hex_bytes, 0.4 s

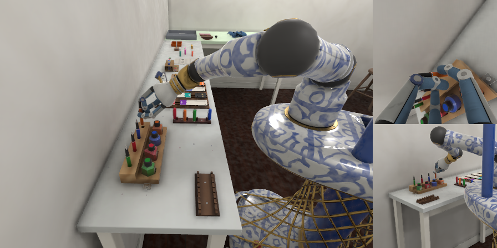R -157 362 608, -81 58 -8, 58 82 3, 16, tips 0 20 122, 13 6 145, -11 7 145. Base. Camera 471, 1 56 83, 100 -2 0

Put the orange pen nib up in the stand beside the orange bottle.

8188588437EF7EB81FFEB800800800800800800800800800800800800
